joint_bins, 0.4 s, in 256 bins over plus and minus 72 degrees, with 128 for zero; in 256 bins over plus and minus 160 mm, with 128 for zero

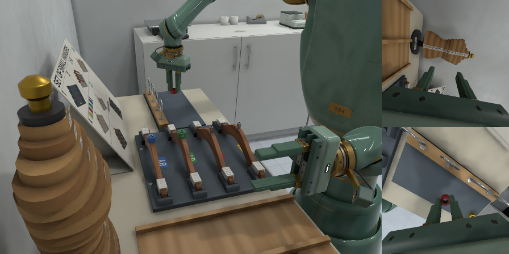R joints 76 96 -99 108 103 -72 6, 304 -528 82, 0 0 -100, 45 -89 0, 21. L joints 38 37 -68 111 -34 -52 15, 540 78 189, 93 -36 0, 0 1 100, 52. Torso joints 354. Base. Camera 869 322 487, -53 -70 -49, -80 60 0

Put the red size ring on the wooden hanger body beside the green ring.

129 113 138 148 125 109 148 27 128 128 128 128 128 128 128 121 128 128 128 128
